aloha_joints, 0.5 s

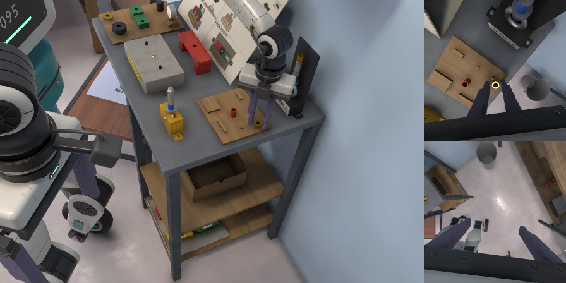R joints -15 137 28 112 -46 79 -145, 377 -285 334, 0 0 -100, 0 -100 0, 128. L joints 92 31 -120 64 -74 65 114, 574 270 34, 0 0 -100, 100 -8 0, 30. Torso joints 370. Base. Camera 599 -476 831, -12 62 -77, 96 26 6
[1.606, 0.542, -2.097, 1.115, -1.298, 1.133, 1.992, 0.23, -0.256, 2.393, 0.481, 1.955, -0.796, 1.378, -2.523, 1.00, 0.370, 0.000, 0.000, 0.000]

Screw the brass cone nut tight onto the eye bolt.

[1.598, 0.538, -2.096, 1.109, -1.301, 1.127, 1.991, 0.17, -0.257, 2.392, 0.479, 1.958, -0.798, 1.374, -2.521, 1.00, 0.372, 0.000, 0.000, 0.000]
